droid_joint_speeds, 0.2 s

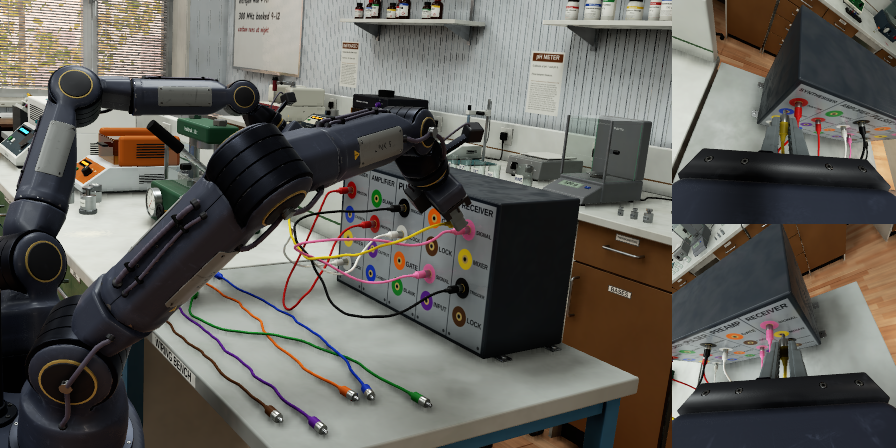R joints 28 30 56 74 -47 48 -145, 652 -194 242, 71 25 -66, -2 -93 -37, 12. L joints 25 24 37 72 -25 44 -163, 653 254 240, 71 -24 -66, 3 -93 37, 12. Torso joints 438. Base. Camera -159 -1134 496, 52 83 -22, 85 -52 7

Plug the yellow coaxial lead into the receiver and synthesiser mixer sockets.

[-0.02, 0.23, -0.07, -0.04, -0.08, -0.19, -0.11, 1.00, 0.06, 0.23, -0.01, 0.04, -0.01, -0.21, -0.11, 1.00, 0.000, 0.000, 0.000, 0.00]
